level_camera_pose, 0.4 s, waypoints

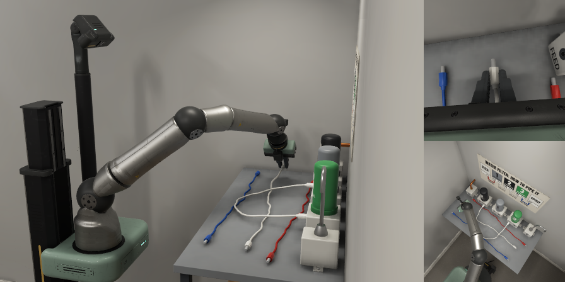R 269 532 1731, 24 80 54, 93 -4 -36, 13. Base. Camera 593, 0 25 97, 100 0 0
R567633683524580554593496464013 B500500500

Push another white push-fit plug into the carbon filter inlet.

R569629675542581542573497431000
